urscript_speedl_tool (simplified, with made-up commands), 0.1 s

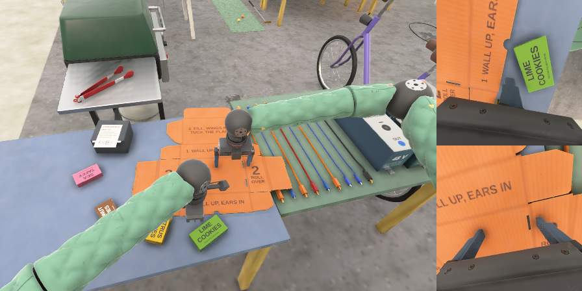R 90 745 574, 0 100 0, 100 0 8, 110. L -37 721 350, 0 100 0, 9 0 -100, 0. Base. Camera 759, 4 75 66, 100 -5 0

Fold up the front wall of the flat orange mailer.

right: speedl(in_tool([0.000, 0.000, 0.000, 0.00, 0.00, 0.00]), a=5)
right: rq_move(0)
left: speedl(in_tool([0.000, 0.000, 0.000, 0.00, 0.00, 0.00]), a=5)
left: rq_move(255)
set_base([0.000, 0.000, 0.00])
